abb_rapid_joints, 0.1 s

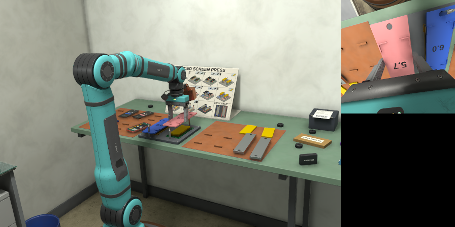R joints 19 -9 117 0 71 0, 526 -158 94, 0 0 -100, 33 95 -1, 74. Base. Camera -1101 -532 683, 92 23 -32, 22 -97 -7
MoveAbsJ [18.6,-8.6,117.4,-0.3,71.2,0.4], vmax, fine, tool0;
g_MoveTo 74.1;
Set_base [0.0,0.0,0.0];

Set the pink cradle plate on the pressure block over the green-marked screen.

MoveAbsJ [17.9,-8.5,118.0,0.0,70.3,0.9], vmax, fine, tool0;
g_MoveTo 64.2;
Set_base [-0.1,0.0,0.0];
